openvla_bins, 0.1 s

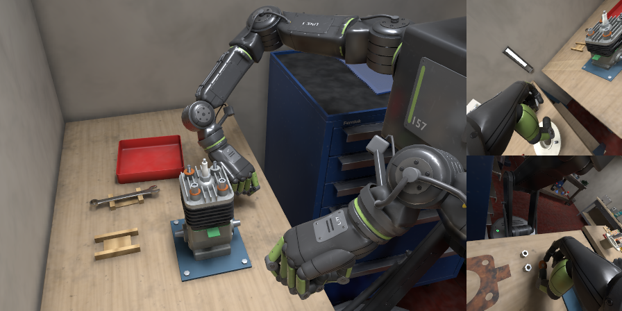R 15 94 1054, 1 82 57, 83 31 -46, 7, tips 18 31 106, 18 62 108, 6 44 64, -10 43 57, -21 41 52. L 101 174 574, 0 82 57, 100 1 -1, 18, tips 17 -23 106, 17 -70 108, 6 -44 74, -10 -40 66, -21 -39 60. Base. Camera 706, 0 -82 -57

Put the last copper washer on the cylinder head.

126 122 124 128 140 136 0 128 128 128 128 128 128 128 128 128 128 128 128 128 128 128 128 128 128 128 128 128 49 128 128 128 128 128 128 128 128 128 128 128 128 128 128 128 128 128 128
